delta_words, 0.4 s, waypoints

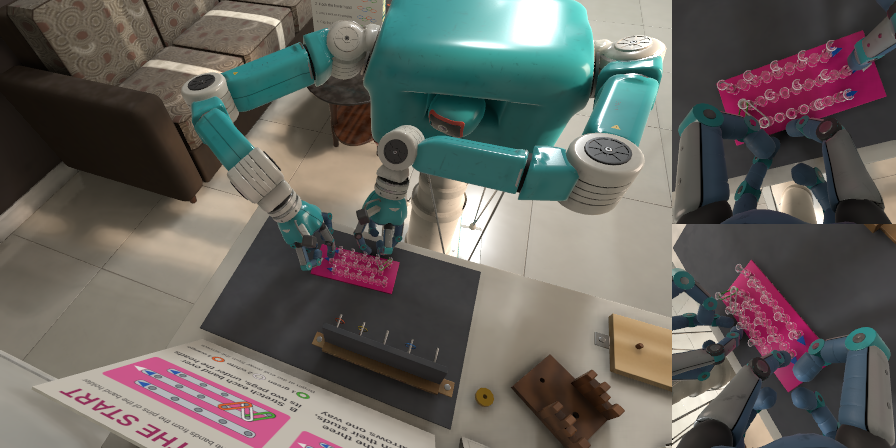R -50 609 384, 49 85 -17, -82 52 25, 6, tips 0 0 123, 20 0 91, 0 19 91, -19 0 91. L 39 630 400, -22 89 -40, -96 -28 -8, 14, tips 0 12 121, 19 0 91, 0 -15 123, -19 0 91. Base. Camera 649, -5 80 60, 100 6 0

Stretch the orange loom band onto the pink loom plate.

R down 20 tipaway 1 cw 1 tipleft 1 open 1t500500500i500500500m500500500r500500500 L right 3 up 33 away 1 tipnear 3 cw 7 tipright 1 close 1t500501500i500500500m500500500r500500500 B500500500
